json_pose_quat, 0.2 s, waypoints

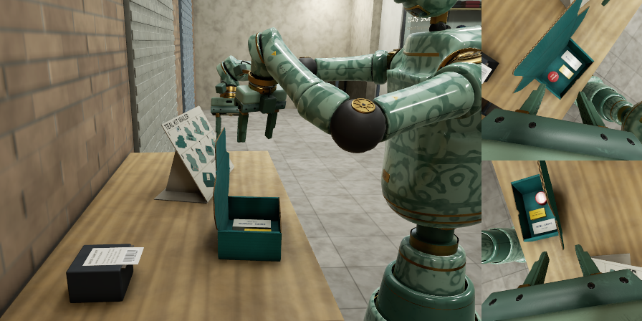R 594 -119 243, 1 36 -93, 100 -2 0, 51. L 506 130 310, 12 -27 -96, -88 -48 2, 60. Base. Camera 480 1111 525, 6 -96 -27, -100 -6 0
{"right": {"position": [0.594, -0.119, 0.243], "rotation": [0.127, -0.700, -0.690, -0.131], "gripper": 0.051}, "left": {"position": [0.506, 0.130, 0.310], "rotation": [0.086, 0.851, -0.504, 0.122], "gripper": 0.060}, "base": [0.000, 0.000, 0.000]}

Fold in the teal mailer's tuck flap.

{"right": {"position": [0.594, -0.119, 0.242]}, "left": {"position": [0.534, 0.124, 0.329], "rotation": [0.103, 0.779, -0.607, 0.122]}}
